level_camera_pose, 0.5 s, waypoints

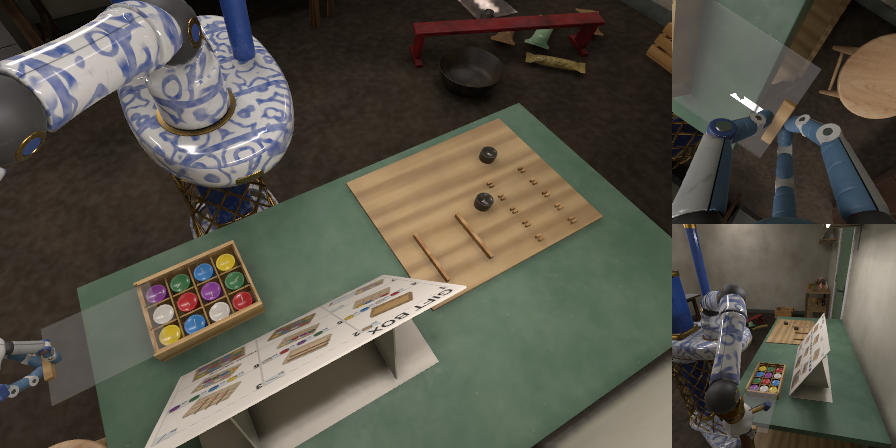R -501 687 142, 24 96 15, -85 28 -45, 9, tips 0 -22 148, 7 5 146, -6 5 147. Base. Camera 1511, 0 85 52, 100 0 0
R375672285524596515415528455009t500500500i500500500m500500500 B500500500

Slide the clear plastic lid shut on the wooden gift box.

R399672298524596514415528455000t500506498i497497498m504496498
